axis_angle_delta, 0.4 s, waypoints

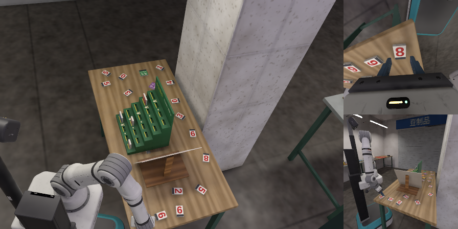R 31 -350 47, 39 9 -92, -17 99 2, 52. Base. Camera -536 -404 1572, 64 0 -77, 13 -99 11

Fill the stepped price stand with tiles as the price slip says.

position: -0.3 -0.5 -0.4; rotation: -0.52 -0.36 -0.77 1.7
base: 0.0 0.0 0.0
